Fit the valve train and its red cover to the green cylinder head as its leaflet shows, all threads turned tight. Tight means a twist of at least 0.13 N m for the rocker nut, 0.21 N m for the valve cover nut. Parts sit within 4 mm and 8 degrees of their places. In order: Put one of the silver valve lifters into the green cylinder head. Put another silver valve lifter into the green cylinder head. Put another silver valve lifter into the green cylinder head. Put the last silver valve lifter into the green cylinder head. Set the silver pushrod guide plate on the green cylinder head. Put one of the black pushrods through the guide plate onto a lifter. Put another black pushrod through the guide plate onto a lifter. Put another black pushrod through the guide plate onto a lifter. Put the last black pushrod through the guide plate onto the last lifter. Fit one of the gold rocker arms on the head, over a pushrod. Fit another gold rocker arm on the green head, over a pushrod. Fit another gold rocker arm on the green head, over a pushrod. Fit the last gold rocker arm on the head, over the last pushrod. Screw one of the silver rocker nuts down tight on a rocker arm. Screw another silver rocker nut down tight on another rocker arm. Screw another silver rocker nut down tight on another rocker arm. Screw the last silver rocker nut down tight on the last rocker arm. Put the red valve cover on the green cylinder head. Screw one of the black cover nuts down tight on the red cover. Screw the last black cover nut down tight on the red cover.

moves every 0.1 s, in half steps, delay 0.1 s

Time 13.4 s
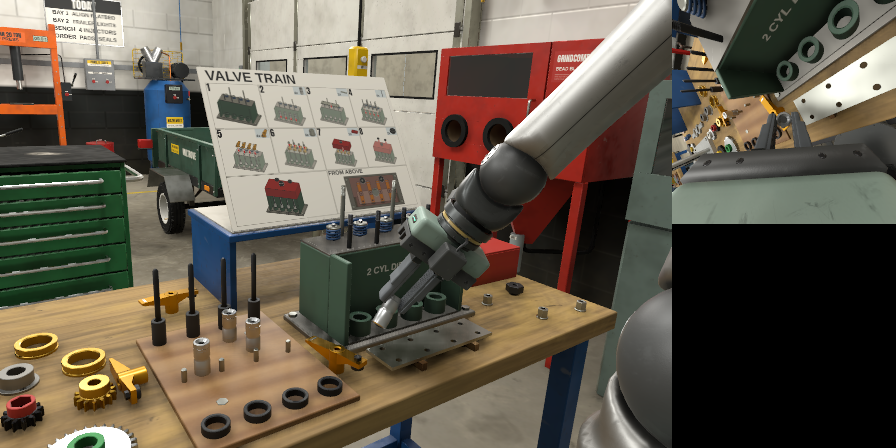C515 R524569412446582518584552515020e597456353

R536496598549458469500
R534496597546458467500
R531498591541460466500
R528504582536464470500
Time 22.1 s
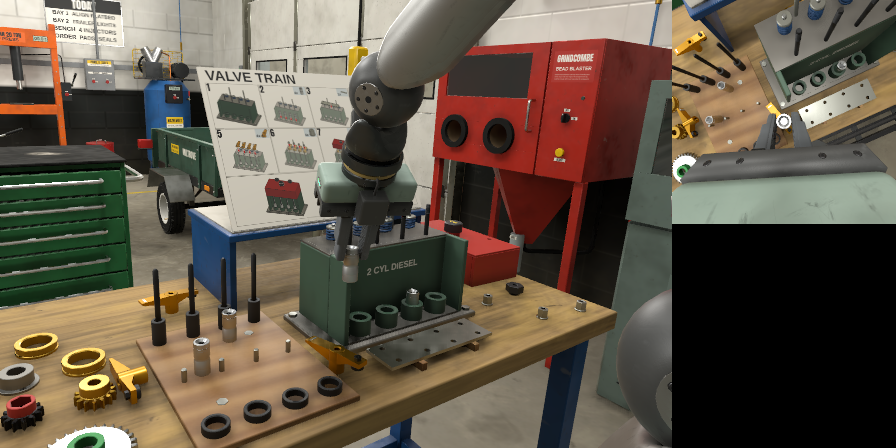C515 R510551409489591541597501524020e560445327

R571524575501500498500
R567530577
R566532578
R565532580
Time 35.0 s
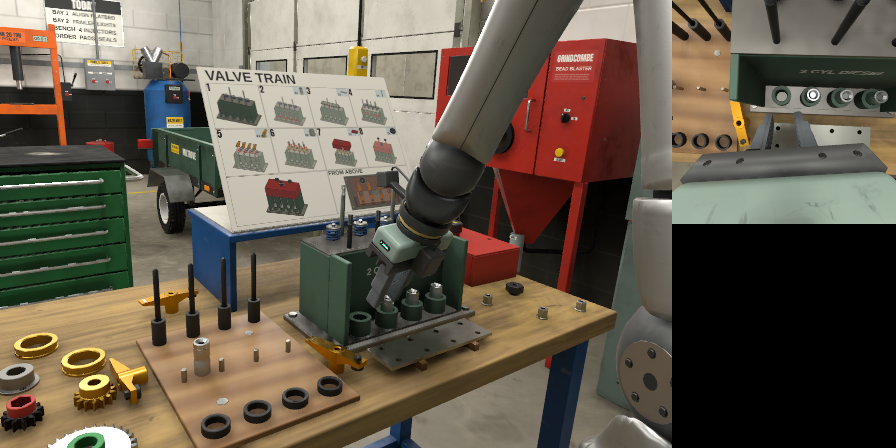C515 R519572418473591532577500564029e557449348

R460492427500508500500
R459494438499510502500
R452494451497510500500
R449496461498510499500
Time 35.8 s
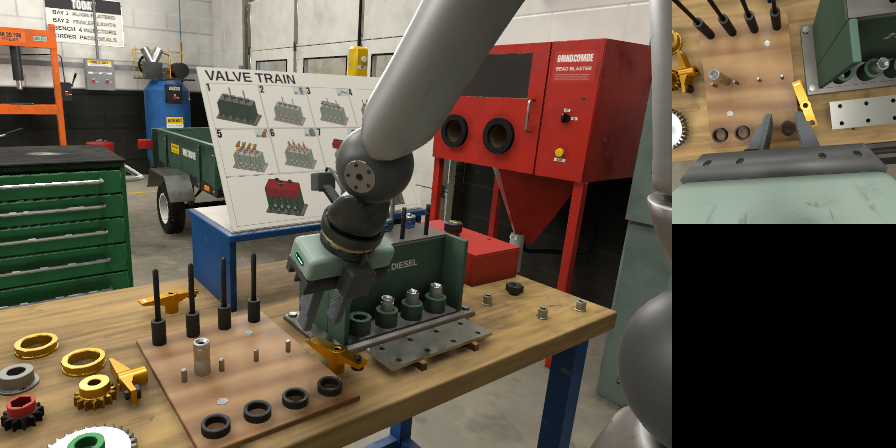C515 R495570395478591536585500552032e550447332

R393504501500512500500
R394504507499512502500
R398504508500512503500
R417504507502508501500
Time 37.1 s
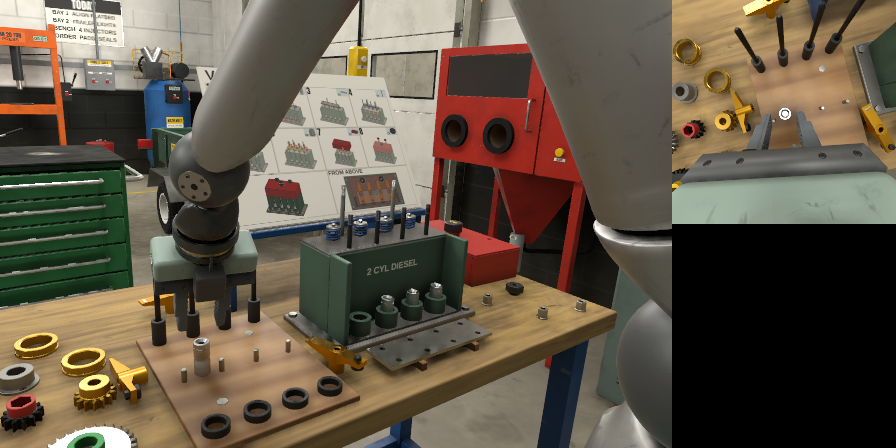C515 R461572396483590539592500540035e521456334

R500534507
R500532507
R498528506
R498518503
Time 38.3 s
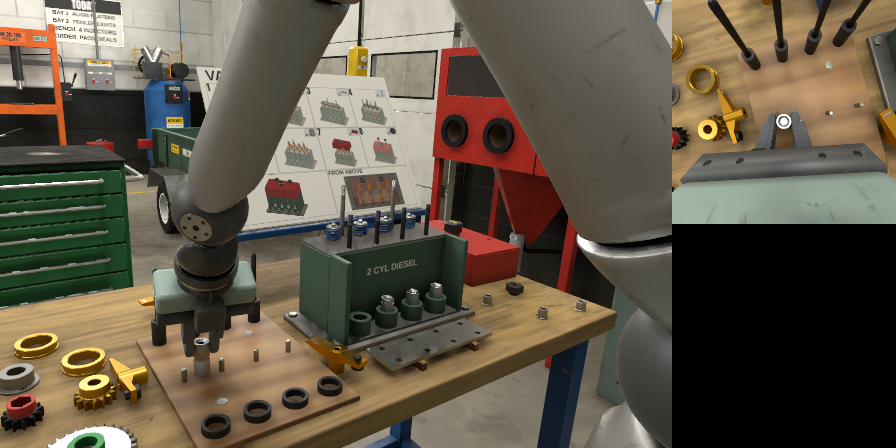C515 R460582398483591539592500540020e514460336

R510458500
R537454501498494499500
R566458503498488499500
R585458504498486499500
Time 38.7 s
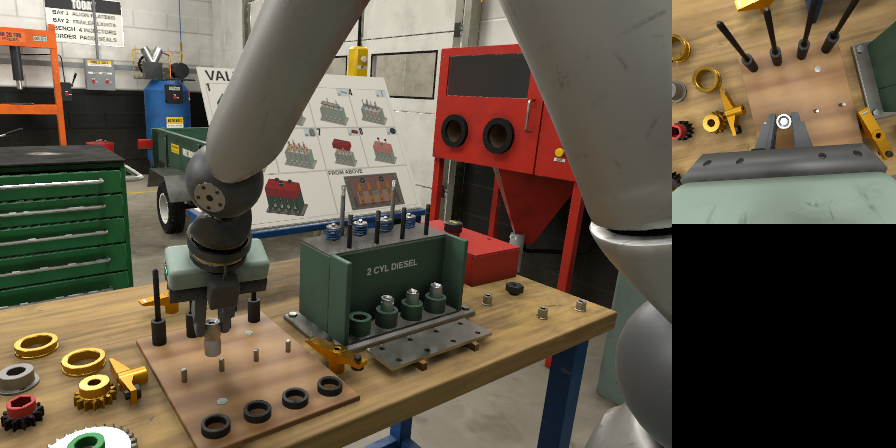C515 R466574399482591538590500543020e521456336

R590460504498484499500
R593462503498484499500
R593462503500486500500
R592462505500486500500
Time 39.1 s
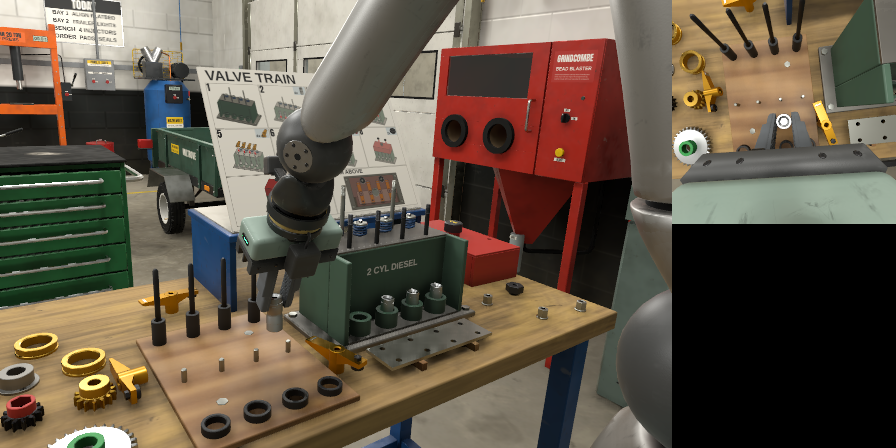C515 R486565399478591535584500554020e543448335

R594464506498484499500
R593466510498484499500
R590472521500482500500
R574488541501478498500
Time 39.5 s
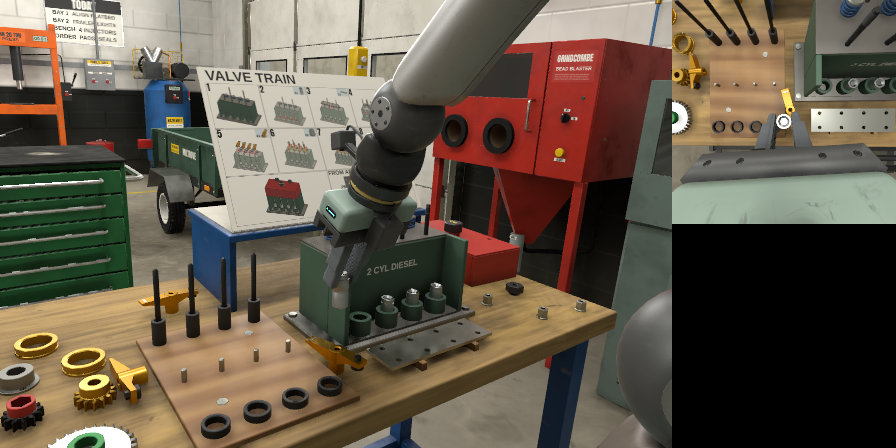C515 R506557401474591532578501563020e561445327

R557506561501476498500
R525526577500478500500
R497540583502480501500
R482550579503484500500
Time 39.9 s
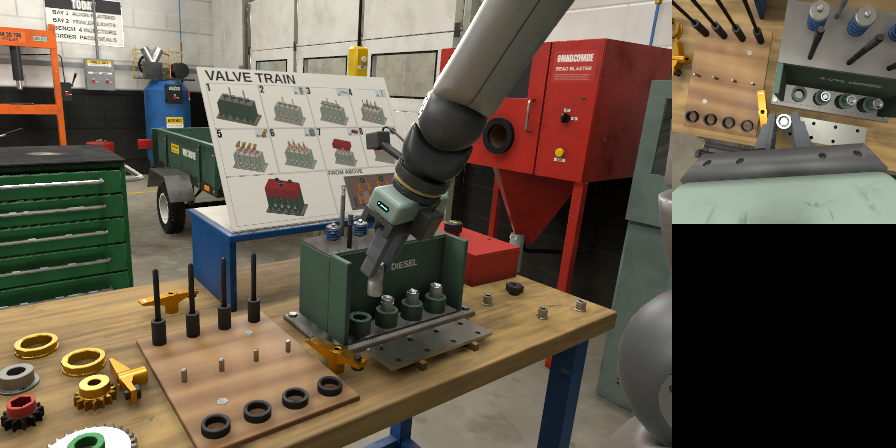C515 R516560415468591527566501575020e558446333

R482548567503486500500
R488542541
R494536518502496501500
R496520505
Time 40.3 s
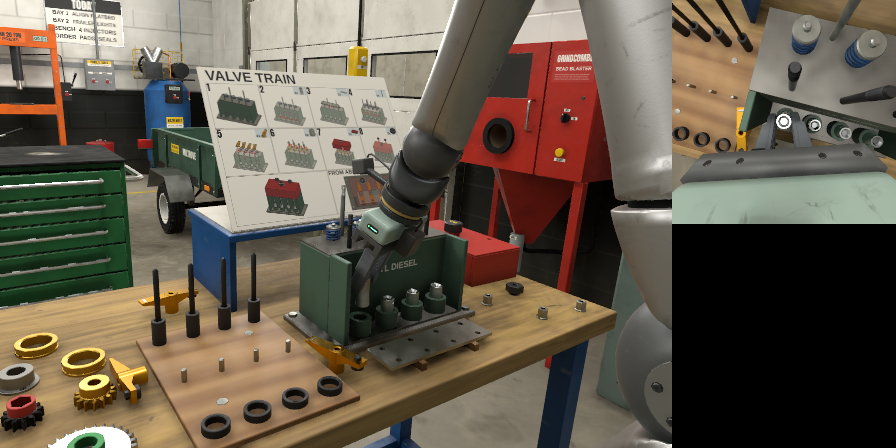C515 R513570428466591525560500580020e545451350

hold
R500500497
hold
hold
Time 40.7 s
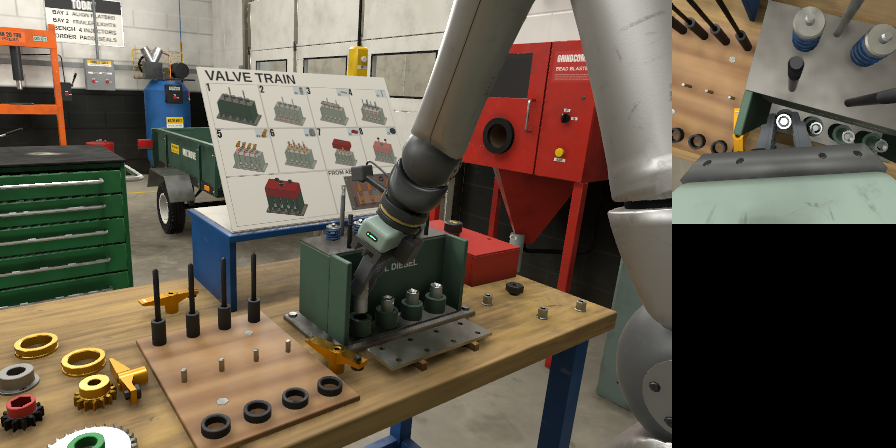C515 R513572428466591525559500581020e545452353

R500504500
R499508502
R500508500
R500508500
R498508499
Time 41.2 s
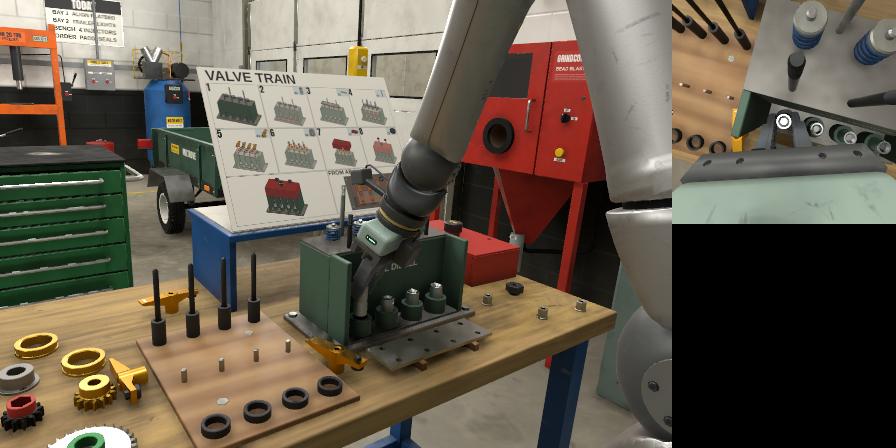C515 R513573428466591525559500581020e544453354

R500508500
R500508500
R500510500
hold
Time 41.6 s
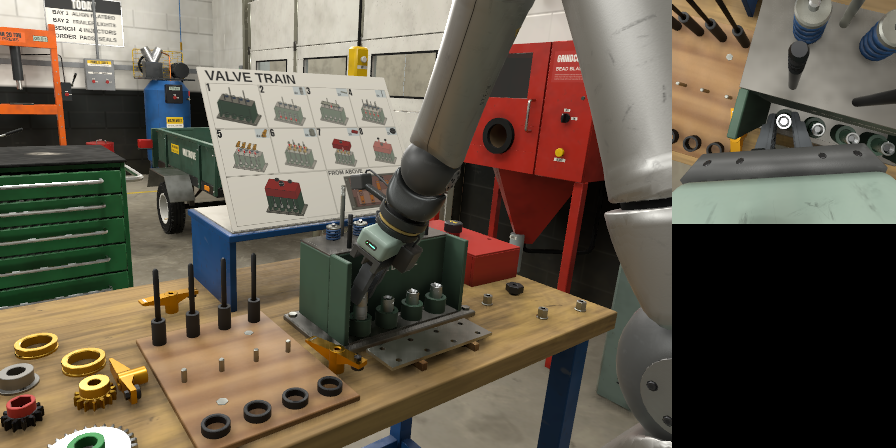C515 R512575428466591525559500581020e544453355

hold
hold
R500512500
R500522500
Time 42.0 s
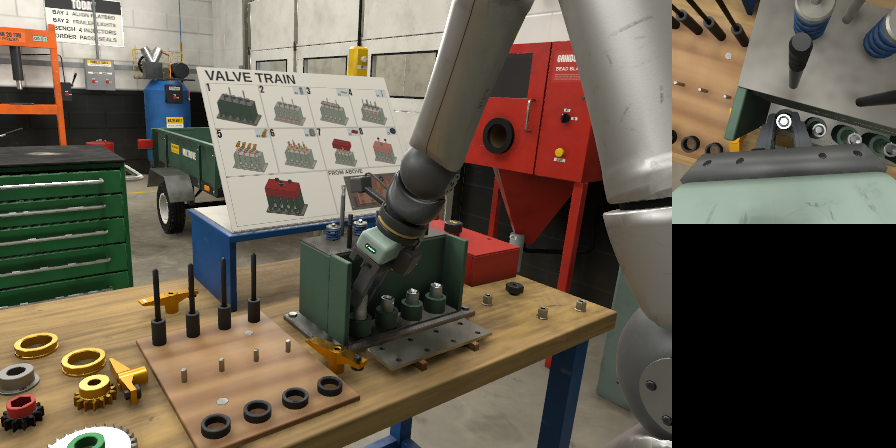C515 R512576428466591525559500581020e544454356

R500522500
R501516498
R500510500
R498504499500500500510
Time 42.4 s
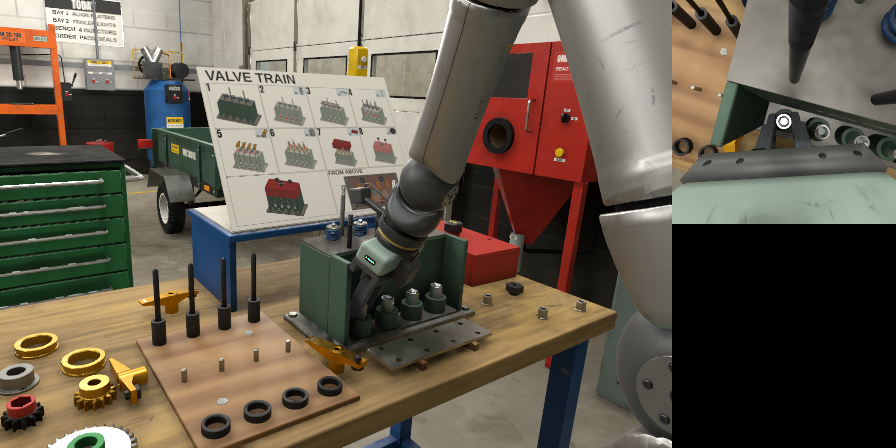C515 R513581428466591525559500581020e543455360

R498502499500500500509
R503498500
R509480494
R519464492500496497504
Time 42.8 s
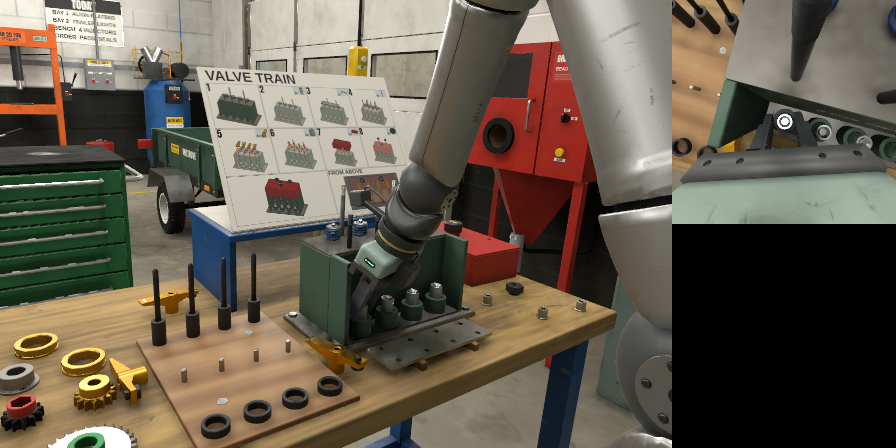C515 R513581428466591525559500581029e544455360

R534464496502484491500
R549474502503468482507
R561482506504454475500
R568488509503446472507
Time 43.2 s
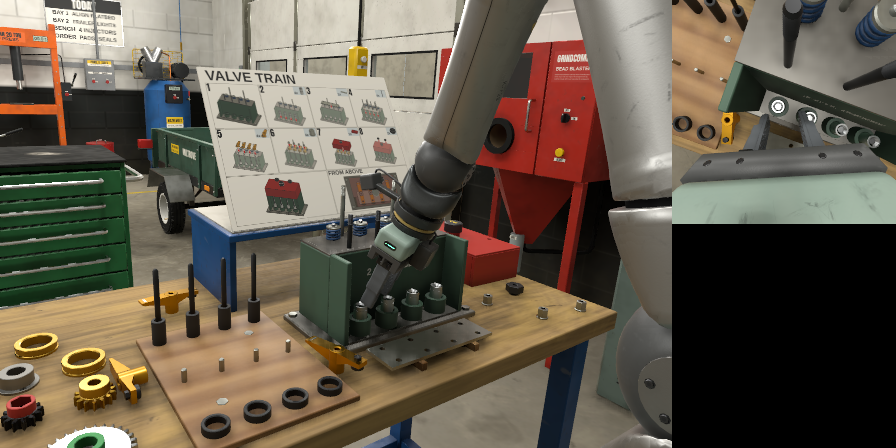C515 R520574427469592522548495588040e547452354

R574496511502444471500e497504510
R574504511499442472507
R570514511498440473500
R573522510495442476507
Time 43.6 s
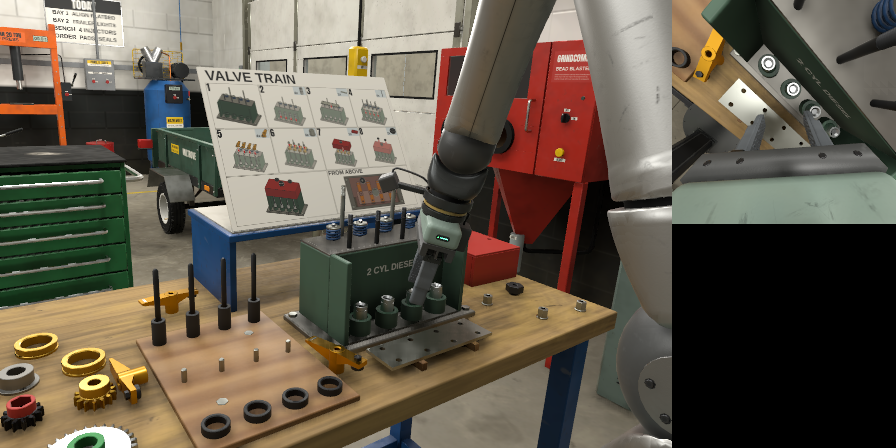C515 R536572429482597513504488599054e547453356

R571528509494442478500
R567530511493444480503
R554526508492454484500
R538518506494466488500
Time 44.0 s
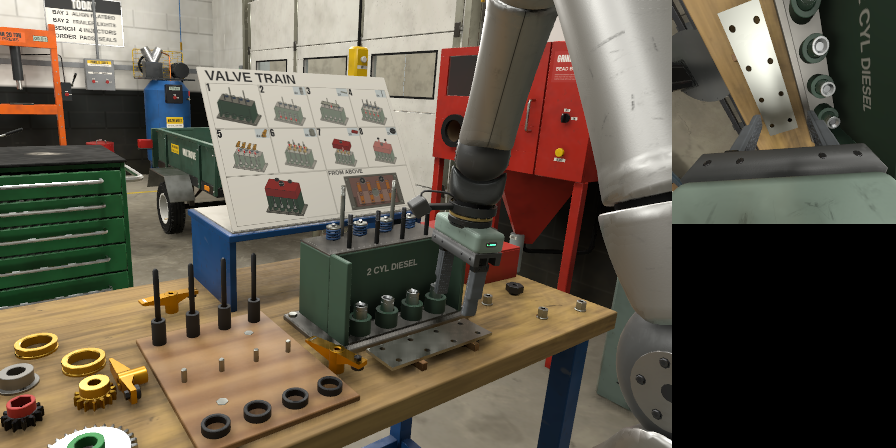C515 R552578431495600503459495591064e548457365

R520510503496480495500
hold
hold
hold
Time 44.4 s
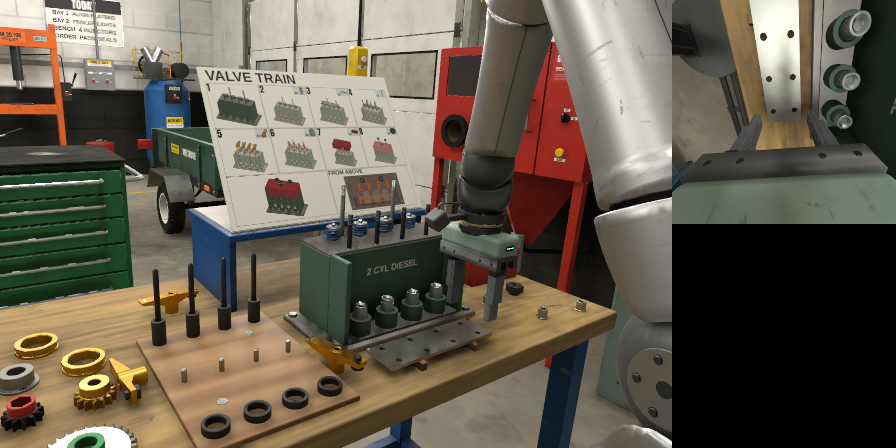C515 R557581432500600499444500583064e548459369

hold
R501514498
R501530498
R500536500
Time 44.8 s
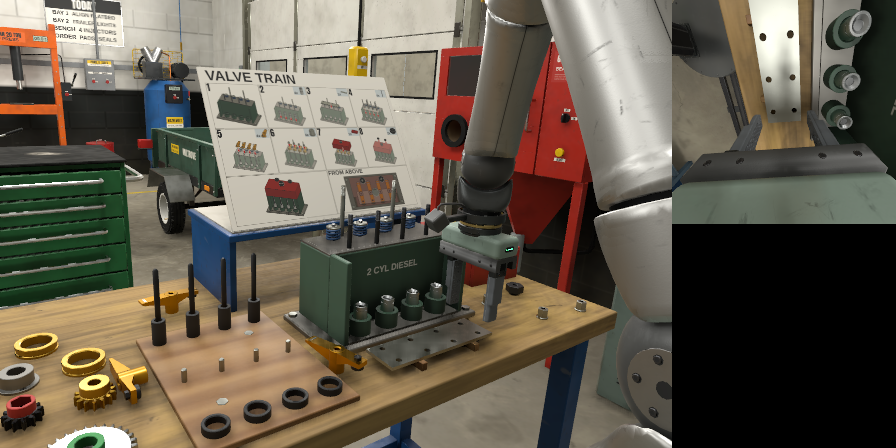C515 R557582432500600500444500583064e548459369

R500534500
R500532500e488514519
R500528500e489514517
R498518499
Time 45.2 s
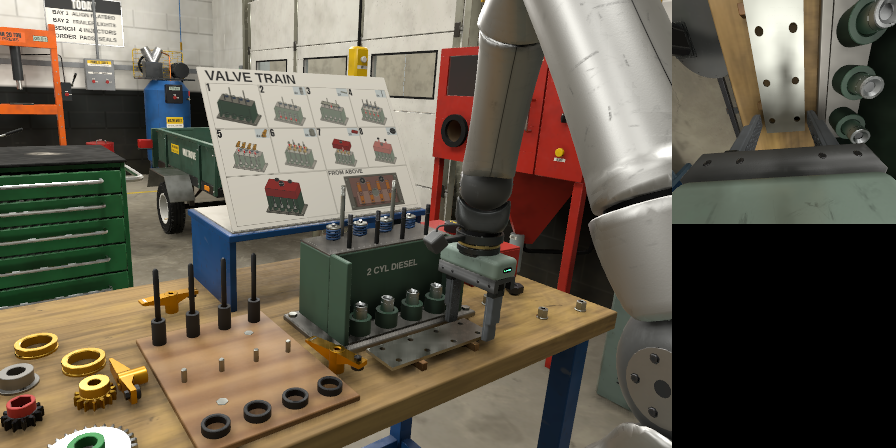C515 R557590432500600500444500583064e547462374

hold
R500500500
R500500500501500498460
R500500500501500498460
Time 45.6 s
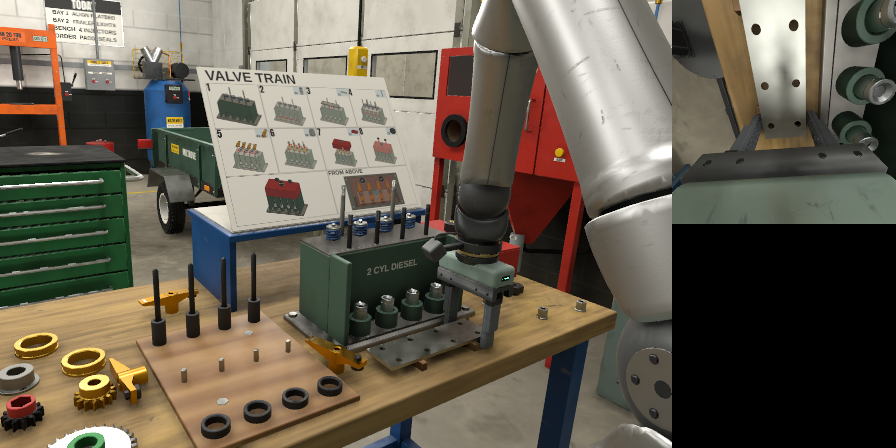C515 R557592432500600500444500583064e546463376

R500498500500500500460
R500500500500500500490
R500498500500500500490
R500498500500500500490
R500496500
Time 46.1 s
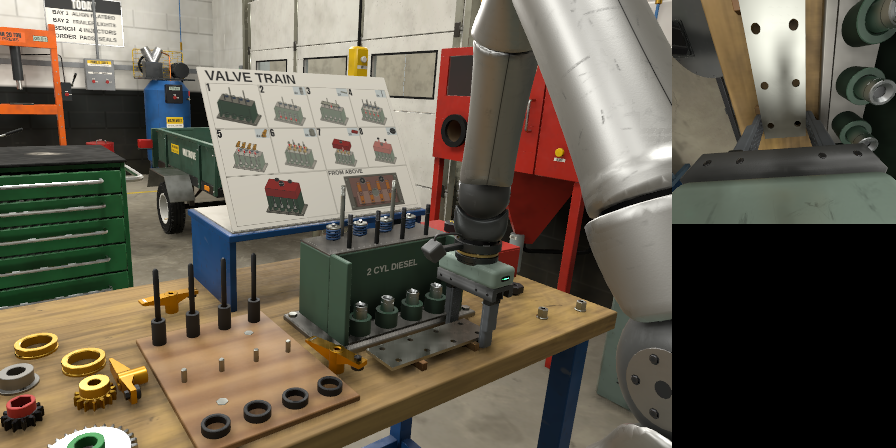C515 R557592432500600500444500583058e546463375

R501480496
R499462492499500502500
R492444484495500506500
R485430481490500513500
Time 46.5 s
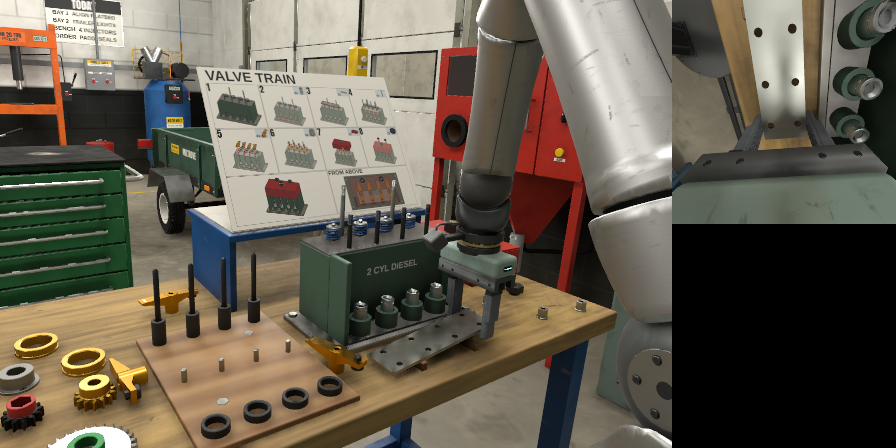C515 R557586431500600500444500583057e547461372

R478422476486500522500
R469422471482500527500
R461424468480500530500
R454428468480500530500
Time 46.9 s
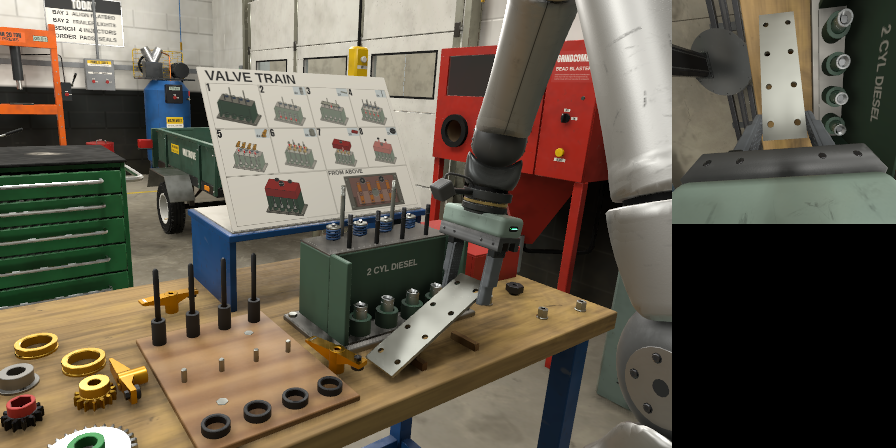C515 R551570425485598489444500583058e552455363

R453428469480500530500
R456426472481500528500
R473418482483500525500
R489412494487500520500
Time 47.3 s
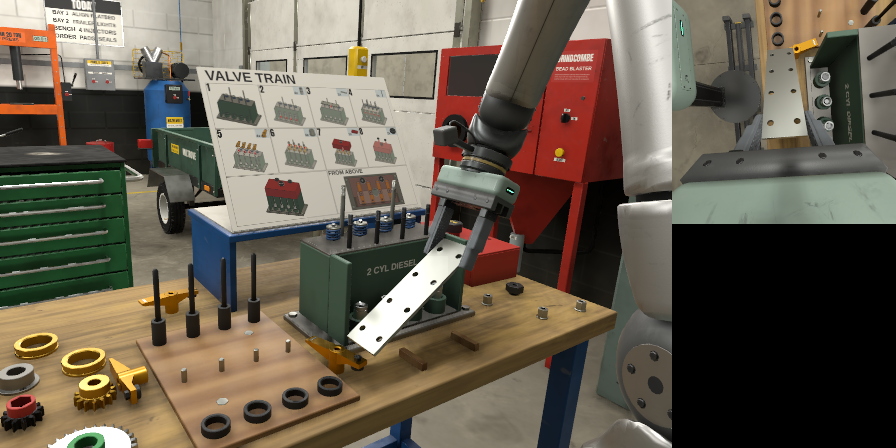C515 R542554418466591476444500583057e556452357

R496426499491500516500
R497448498493500512500
R498474499
R500490500
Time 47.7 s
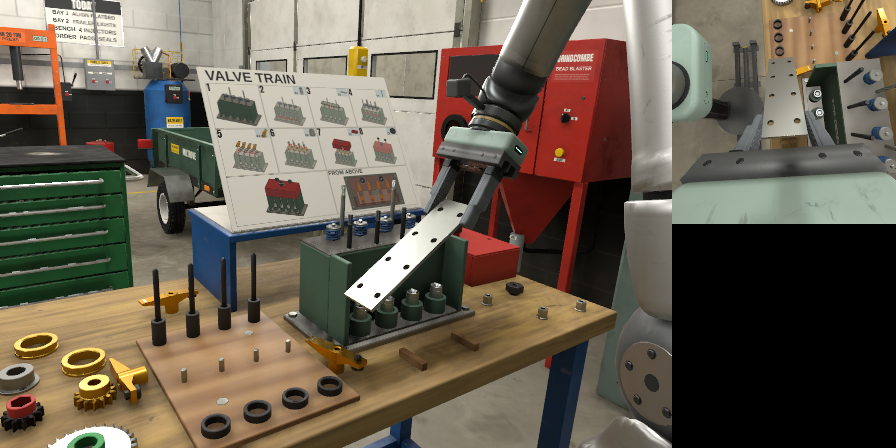C515 R541540418457586471444500583057e559450354

R499498502498500503500
hold
hold
R503498500506500492500
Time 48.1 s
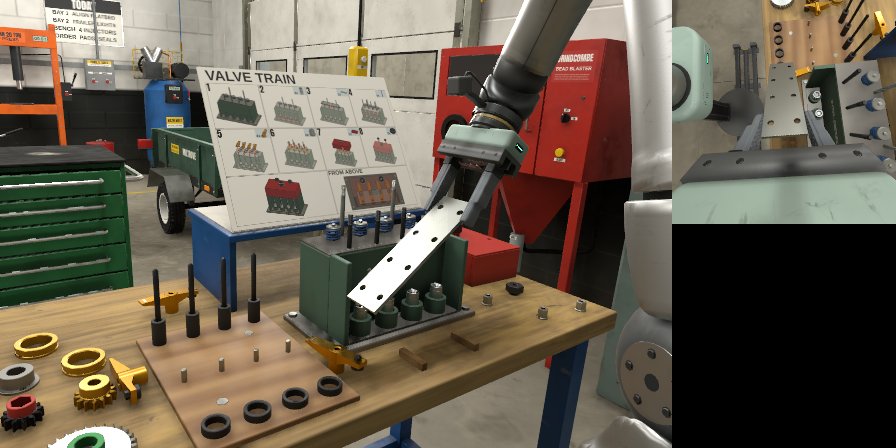C515 R541540418456585471444500583057e559451354

R505498504513500480500
R506496502517500475500
R506496505518500473500
R508494503518500473500
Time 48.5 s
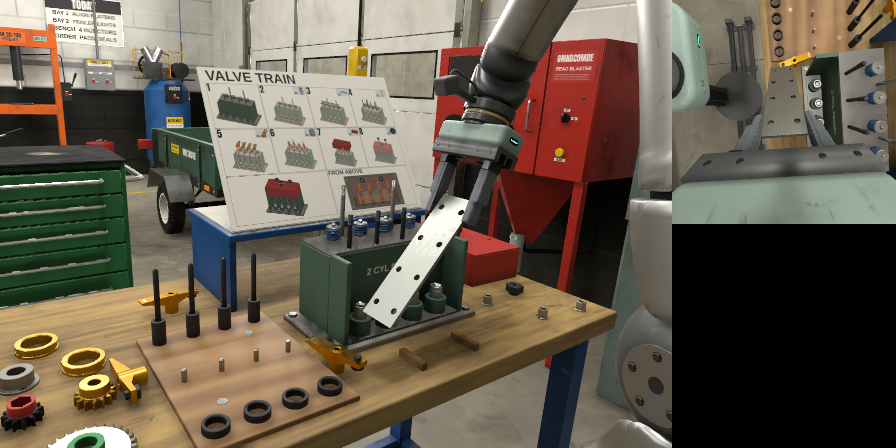C515 R542540419471594481444500583057e559449348

R508494503518500473500
R506494505519500472500
R506494505519500472500
R506492505517500475500
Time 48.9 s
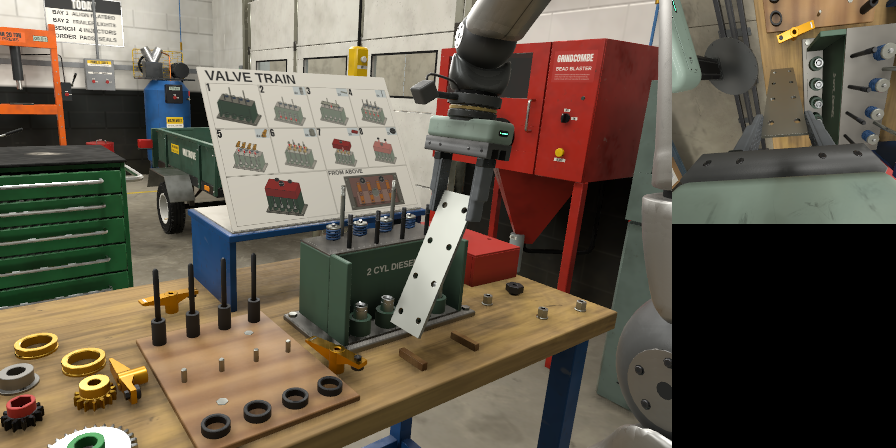C515 R543540420493600495444500583058e559447340

R505492504514500478500
R502496501510500487500
R500496500
hold
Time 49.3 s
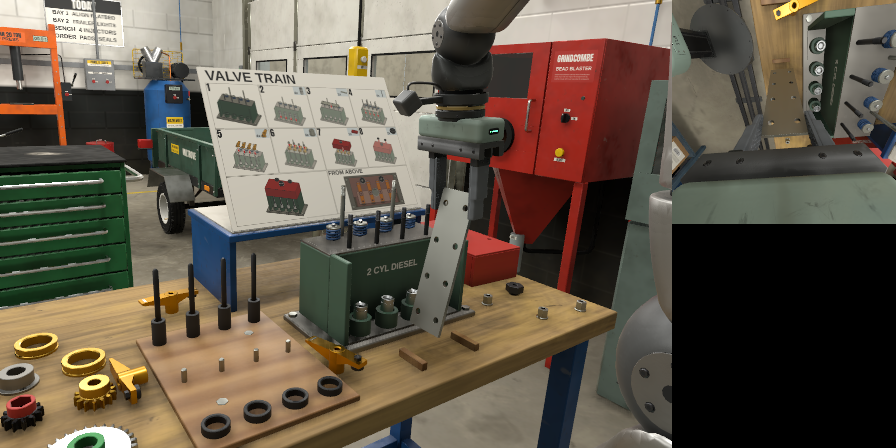C515 R544539420507600505444500583058e559446336

hold
R499482514494508501500
R497464533489518501500
R497448553484524505500
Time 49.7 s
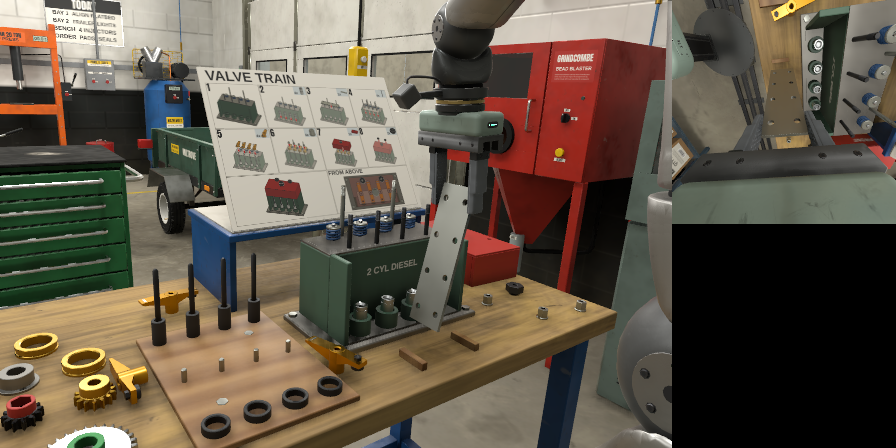C515 R544536422506600501448502585058e559446337

R499436564481530508500
R498430572480534507500
R494430574480532507500e470538593
R495436572483530509500
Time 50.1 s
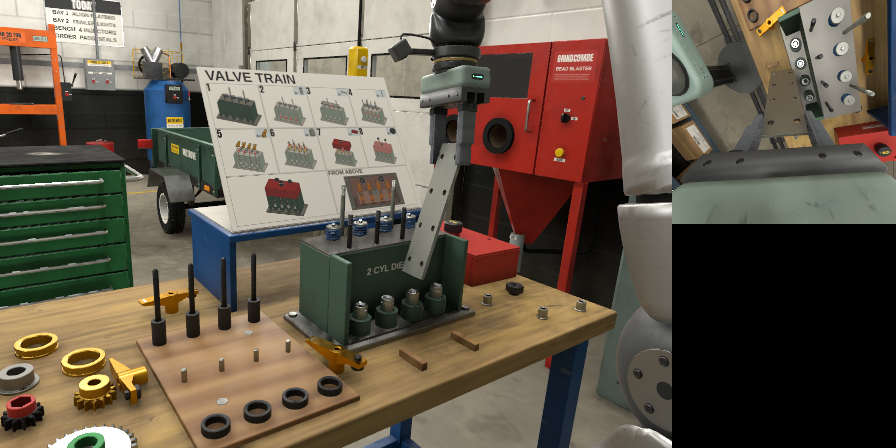C515 R544522437500599484469515594058e553451354

R496444565484528511500
R498458552487524507500
R497470543491520506500
R494476541492520507500
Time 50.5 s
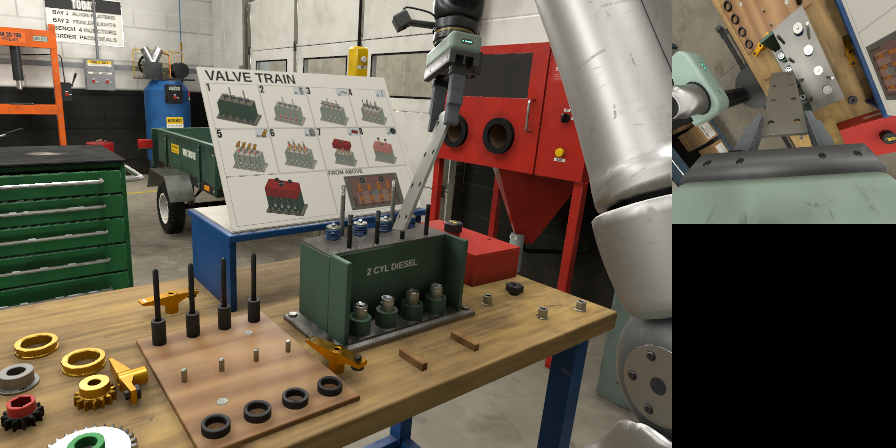C515 R543511450489596474487525596058e550461373

R496480542491522508500
R494488538490520507500
R490498533492520507500
R484508533492522507500
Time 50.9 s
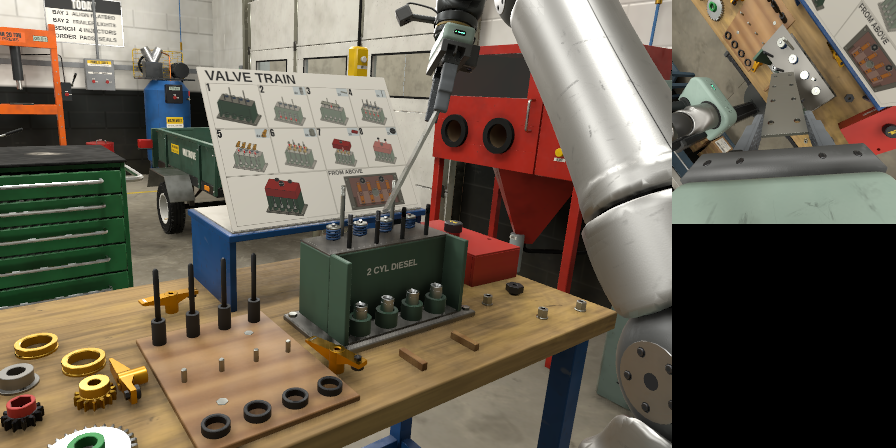C515 R541508459480593470500531595058e552471387

R482516534492524507500e518540539
R481524531492524507500e518532529
R486526525494522505500e511526521
R489534524494522505500e505524519
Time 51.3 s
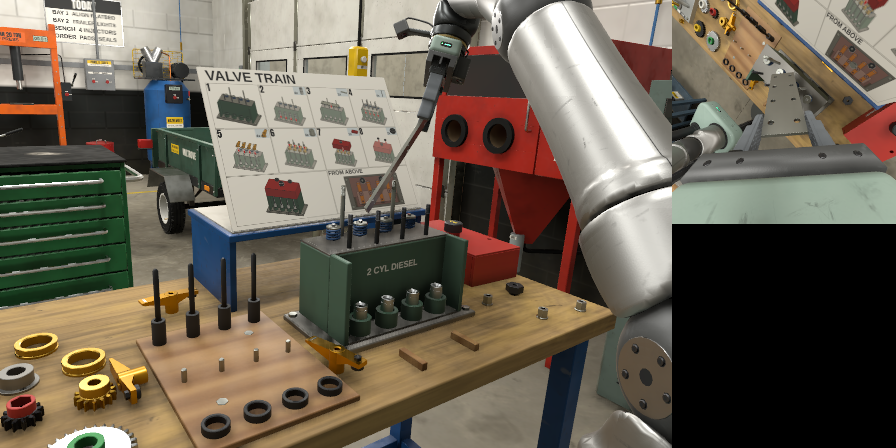C515 R537512466471591470516536592058e555479395

R488540526492524504500e504524518
R491546526490524503500e505526516
R492552524491524506500e505524516
R494552521491522506500e507520510
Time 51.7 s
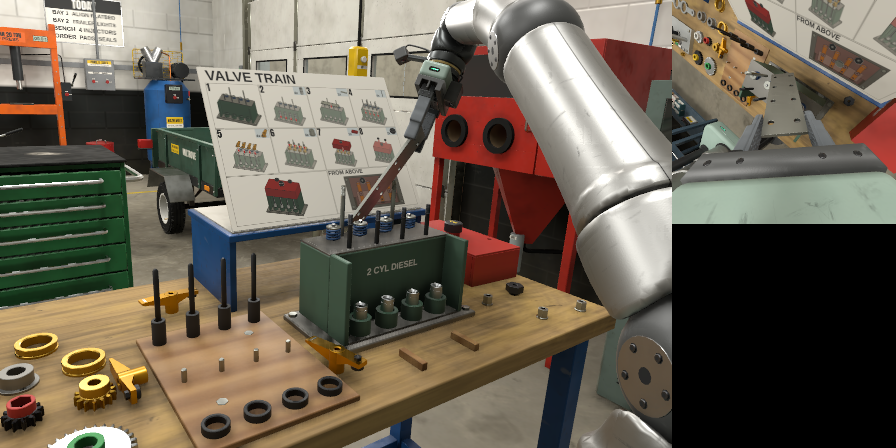C515 R535523472463588471532541585058e556484399

R498548519492520504500e507516508
R499542514495518504500e504508505
R499536512496514505500
R501520506496508505500
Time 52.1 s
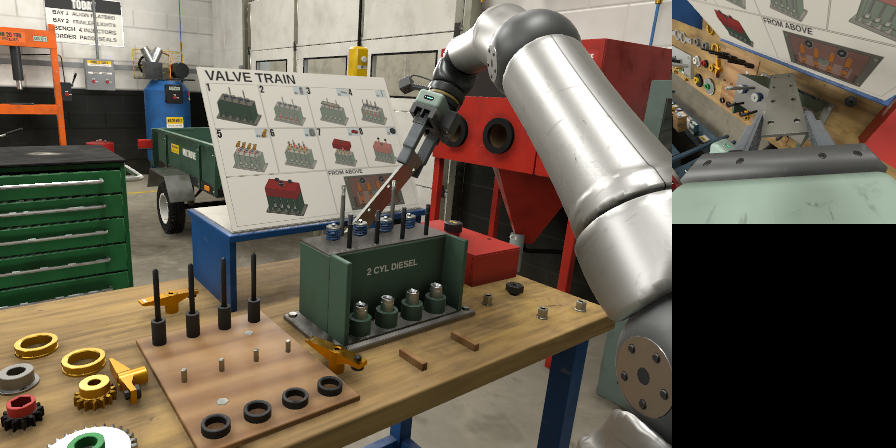C515 R534534476457586473544546577058e557487401

hold
hold
R498496499
hold
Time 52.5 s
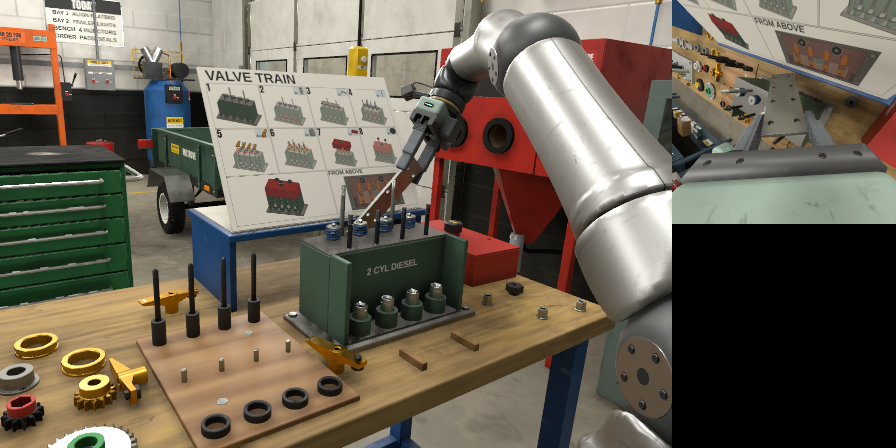C515 R534535476455585473545547576058e557488402

hold
R502506507501506506500
R506518515503512510500
R512528517502518514500
R515536517502522517500
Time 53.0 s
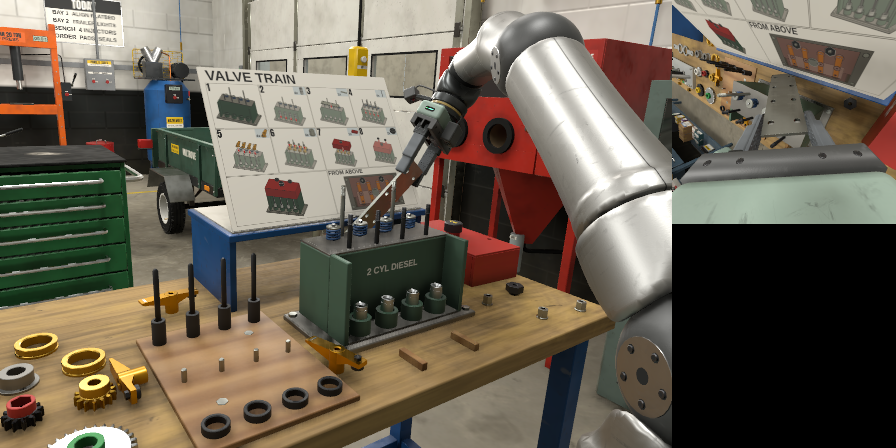C515 R535538478451584476547548574058e558488401

R514542518502524517500
R508540516502522514500
R499538514500518510500
R490536513500514507500
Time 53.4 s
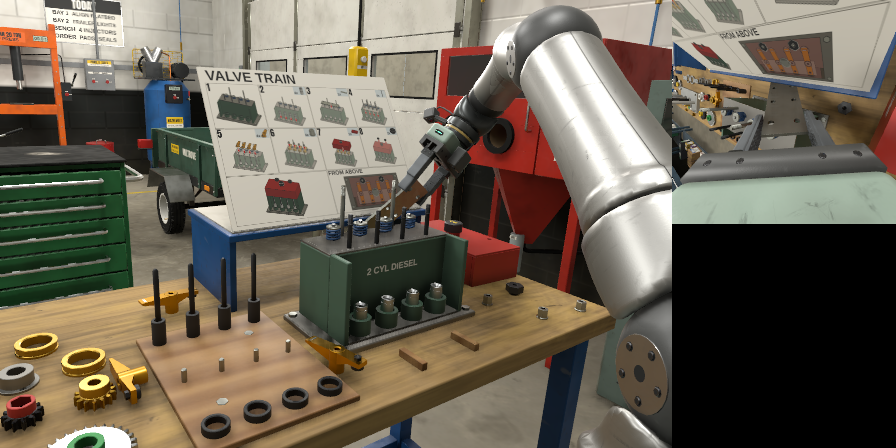C515 R537547482439578488554552566058e562486401

R481534511495510504500
R474528508492506501500
R474518508488502496500
R482506507485500493500
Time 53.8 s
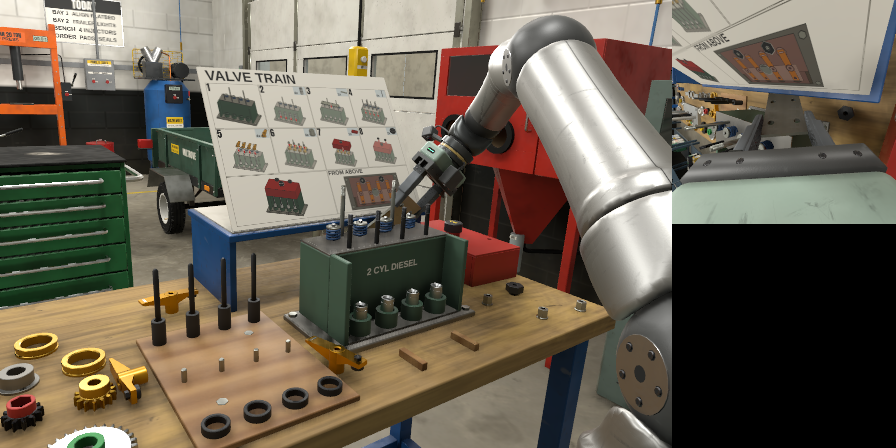C515 R534555485437577490558555560058e561490403

R492494504486494492500
R496488499490490490500
R496486495493488490500
R496486492496488489500
